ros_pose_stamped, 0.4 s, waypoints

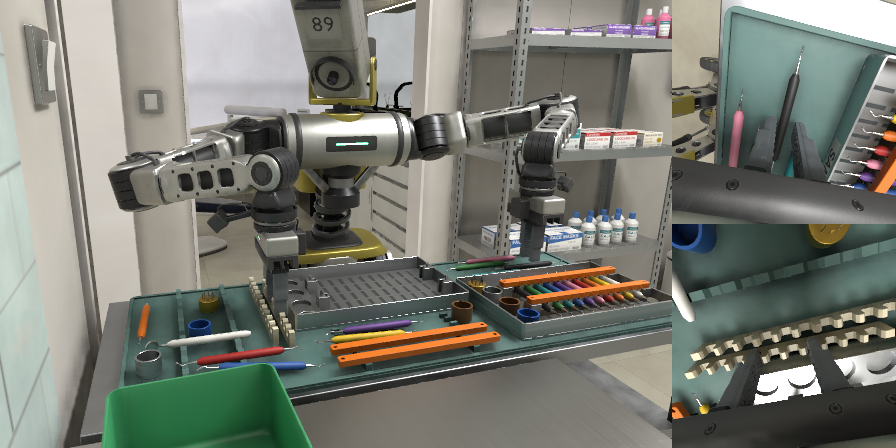R 454 -240 33, -1 0 -100, -100 0 1, 50. L 378 286 38, 0 0 -100, 100 0 0, 18. Base. Camera 1213 -380 370, -92 29 -27, 30 95 0
right_pose: {position: {x: 0.4542, y: -0.2395, z: 0.0327}, orientation: {x: 0.708, y: -0.706, z: -0.002, w: 0.002}}
right_gripper: {position: 0.0500}
left_pose: {position: {x: 0.3782, y: 0.2855, z: 0.0379}, orientation: {x: 0.706, y: 0.708, z: 0.001, w: 0.001}}
left_gripper: {position: 0.0183}
base: {forward: 0.0000, left: 0.0000, turn_left: 0.000}

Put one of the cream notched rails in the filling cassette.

right_pose: {position: {x: 0.4541, y: -0.2396, z: 0.0347}, orientation: {x: 0.711, y: -0.704, z: -0.001, w: -0.001}}
right_gripper: {position: 0.0370}
left_pose: {position: {x: 0.3781, y: 0.2855, z: 0.0378}, orientation: {x: 0.707, y: 0.707, z: 0.001, w: 0.001}}
